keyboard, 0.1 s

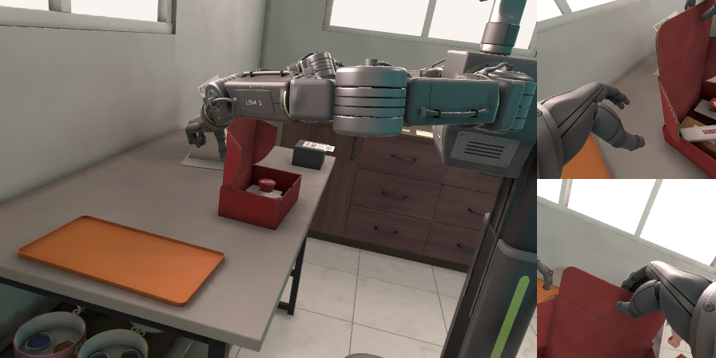R -27 172 1088, -53 81 -27, -84 -46 28, 12, tips 13 26 104, 20 51 106, 5 52 105, -8 34 55, -18 33 50. L -99 265 899, 14 92 37, 77 13 -63, 59, tips 13 -4 104, 20 -75 106, 5 -75 105, -8 -34 55, -18 -33 49. Base. Camera 1261, 4 34 94, 99 -12 0

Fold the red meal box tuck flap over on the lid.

R> d6 f1 s2 i1 j4 x8 thumb 0 1 0 index 0 -1 0 middle 0 -2 0
